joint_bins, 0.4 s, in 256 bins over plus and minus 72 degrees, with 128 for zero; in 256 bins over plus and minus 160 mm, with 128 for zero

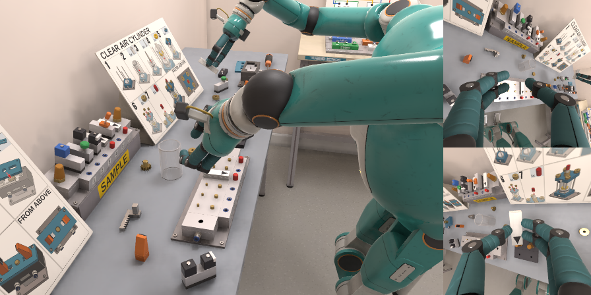R joints 70 57 -33 110 71 -78 151, 553 -125 1065, 49 40 -77, 10 -91 -41, 14, tips 0 -17 144, 12 14 146, -12 14 146. L joints 43 119 -41 115 -31 31 -87, 463 361 1088, 59 -49 -65, -2 -81 59, 26, tips 0 22 145, 12 -21 146, -12 -20 146. Torso joints 471. Base. Camera 293 911 1438, 18 -83 -53, -98 -21 0

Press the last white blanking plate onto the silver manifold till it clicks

150 99 108 99 125 108 133 0 128 128 128 128 128 128 128 128 128 128 128 128 128 128 128 128 52 128 128 128 128 128 128 128 128 128 128 128 128 128
